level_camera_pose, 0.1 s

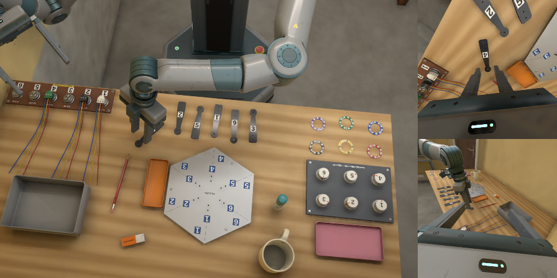R -423 874 510, 61 41 -68, -73 -5 -69, 128. L -199 1064 424, -17 97 -19, 74 0 -68, 40. Camera 1108, 0 93 36, 100 0 0
R394719377561541432427495431128 L450766356483597481574500432040

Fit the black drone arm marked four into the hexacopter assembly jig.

L450767356
